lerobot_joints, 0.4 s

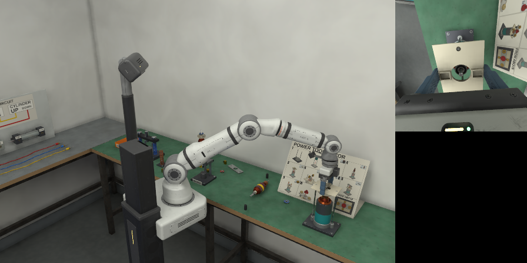R joints 46 52 56 0 72 34, 553 -502 1014, 0 0 -100, 98 18 0, 85. Torso joints 528. Base. Camera -795 -1213 1899, 59 71 -38, 77 -64 -3
{"j1.pos": 45.5, "j2.pos": 52.0, "j3.pos": 55.9, "j4.pos": 0.0, "j5.pos": 71.9, "j6.pos": 34.2, "grip.pos": 77, "t1.pos": 528.2, "forward.pos": 0.0, "left.pos": 0.0, "turn_left.pos": 0.0}

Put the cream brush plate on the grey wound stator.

{"j1.pos": 45.6, "j2.pos": 52.3, "j3.pos": 56.8, "j4.pos": 0.0, "j5.pos": 70.7, "j6.pos": 34.2, "grip.pos": 69, "t1.pos": 528.2, "forward.pos": -0.1, "left.pos": 0.0, "turn_left.pos": 0.0}
